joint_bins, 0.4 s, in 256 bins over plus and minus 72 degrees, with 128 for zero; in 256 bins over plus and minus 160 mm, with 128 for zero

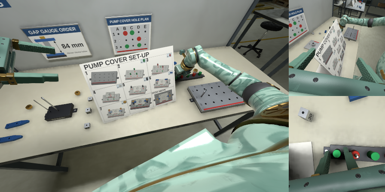R joints 28 57 -23 90 -150 87 -14, 509 -455 888, 34 2 -94, 2 -100 -1, 35. L joints 72 48 -48 106 -84 75 -63, 469 89 1199, 5 -90 -44, -100 -1 -9, 110. Torso joints 361. Base. Camera 124 -33 1389, 53 -26 -80, -44 -90 0

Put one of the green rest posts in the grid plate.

128 128 128 128 128 128 128 0 128 128 128 128 128 128 128 255 128 128 128 128
